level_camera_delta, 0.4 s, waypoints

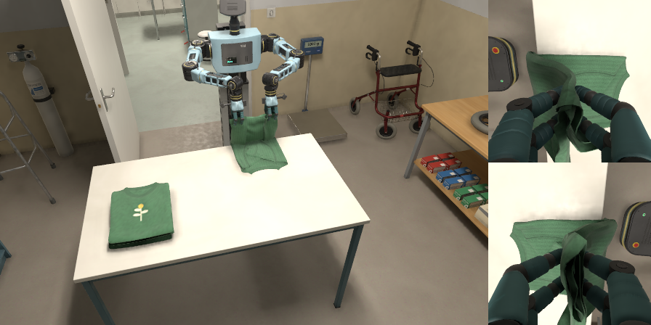R -58 1023 1621, 4 99 -14, -23 15 96, 1, tips 18 -9 128, 19 8 129, -19 9 129, -19 -7 128. L 128 1024 1665, 4 99 -14, 22 -15 -96, 1, tips 19 10 128, 19 -7 129, -19 -9 130, -19 8 128. Base. Camera 1215, -1 63 78, 100 2 0

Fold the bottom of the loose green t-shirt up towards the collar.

R494500519501501500499t500518491i500471481m500471481r500527482 L495500517501501500499t500481490i500529481m500531479r500471481 B516499502
